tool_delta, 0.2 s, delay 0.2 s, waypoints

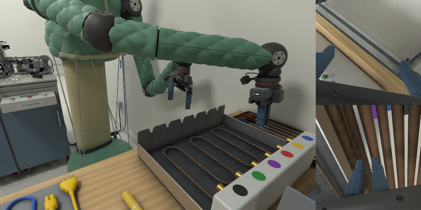R 355 271 522, 9 99 -11, 82 -1 57, 13. L 98 272 692, -10 74 -67, 70 53 48, 110. Camera 326, 1 38 92, 100 -2 0

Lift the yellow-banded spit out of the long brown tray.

R493500538501501500500 L500500500501500501500
